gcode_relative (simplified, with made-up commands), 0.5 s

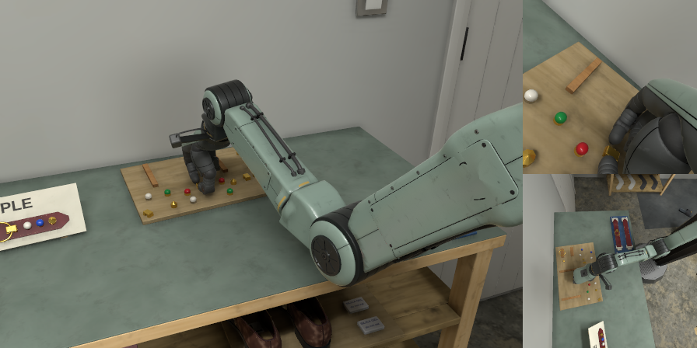R 790 -60 857, 0 0 -100, 97 -23 0, 7, tips 22 37 129, 24 75 130, 8 52 89, -13 48 80. Base. Camera -10 431 1393, 68 -56 -48, -64 -77 -1

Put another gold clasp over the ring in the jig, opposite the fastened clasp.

G91 G1 X-0.7 Y0.1 Z-0.2 A0.0 B0.0 C0.0 S0.5
M100 (thumb) 0.1 3.1 0.1
M100 (index) 1.5 -7.4 0.5
